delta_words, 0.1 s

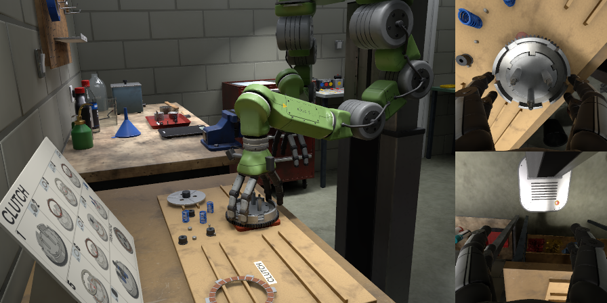R 197 374 1285, 0 100 0, 38 0 -93, 126, tips 18 -74 147, 18 74 147, -18 74 147, -18 -74 147. L 57 381 884, 0 100 0, 68 0 73, 122, tips 18 69 147, 18 -69 146, -18 -69 146, -18 68 147. Base. Camera 430, -1 26 97, 100 4 0

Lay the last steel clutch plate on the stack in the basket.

R right 0 L left 2 up 27 near 14 cw 2 open 4t501506500i500494501m500495500r500506500 B500500500
